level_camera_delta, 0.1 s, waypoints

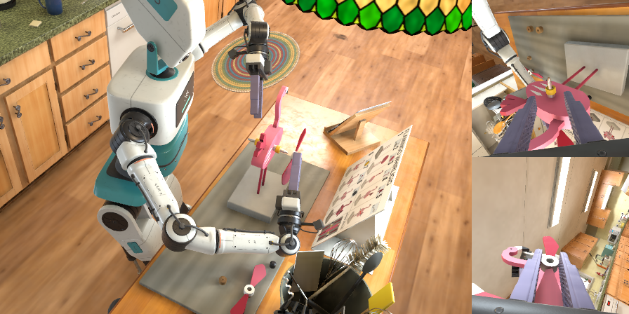R 263 919 1053, 12 -48 87, 22 87 45, 27. L 138 856 1186, 3 67 -74, 29 71 64, 45. Base. Camera 1148, 6 66 75, 100 -9 0

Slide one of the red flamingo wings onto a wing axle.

R500497505500499500473 L500500500 B500500500
